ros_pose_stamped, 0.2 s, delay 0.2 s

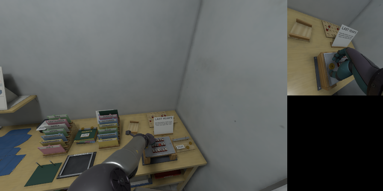R 414 99 122, 1 3 -100, 80 -59 -1, 36, tips 15 22 124, 24 72 125, 6 72 125, -10 40 66, -21 39 59. Base. Camera 29 149 784, 84 -6 -54, -7 -100 0
pose: {position: {x: 0.4135, y: 0.0985, z: 0.1220}, orientation: {x: -0.893, y: -0.450, z: -0.008, w: 0.010}}
gripper: {position: 0.0355}
thumb: {thumb_x: 0.0152, thumb_y: 0.0215, thumb_z: 0.1244}
index: {index_x: 0.0240, index_y: 0.0722, index_z: 0.1253}
middle: {middle_x: 0.0064, middle_y: 0.0718, middle_z: 0.1253}
ring: {ring_x: -0.0098, ring_y: 0.0400, ring_z: 0.0656}
little: {little_x: -0.0214, little_y: 0.0391, little_z: 0.0592}
base: {forward: 0.0000, left: 0.0000, turn_left: 0.000}

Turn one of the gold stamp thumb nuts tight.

pose: {position: {x: 0.4132, y: 0.0993, z: 0.1214}, orientation: {x: -0.660, y: -0.751, z: -0.018, w: 0.004}}
gripper: {position: 0.0357}
thumb: {thumb_x: 0.0154, thumb_y: 0.0216, thumb_z: 0.1244}
index: {index_x: 0.0240, index_y: 0.0721, index_z: 0.1253}
middle: {middle_x: 0.0064, middle_y: 0.0719, middle_z: 0.1253}
ring: {ring_x: -0.0098, ring_y: 0.0399, ring_z: 0.0656}
little: {little_x: -0.0212, little_y: 0.0391, little_z: 0.0592}
base: {forward: -0.0002, left: 0.0000, turn_left: 0.000}
